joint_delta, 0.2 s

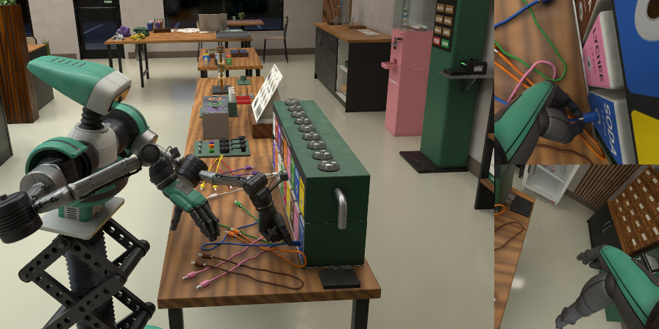R joints 108 84 -80 123 -106 81 -131, 474 -328 262, 1 0 -100, 99 -17 1, 96, tips 15 -12 123, 21 106 124, 4 106 125, -13 107 122, -28 104 102. L joints 66 -1 -46 58 21 -90 168, 680 5 61, 65 -40 -65, 29 -66 70, 0, tips 13 -36 124, 16 -57 126, 6 -44 67, -10 -41 62, -21 -40 56. Torso joints 229. Base. Camera 822 -1429 875, -17 92 -36, 98 18 -2

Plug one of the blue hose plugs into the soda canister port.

R500499500500500500500500 L495514504529502484499516t503512500i499489499m500500503r500500502l500500502
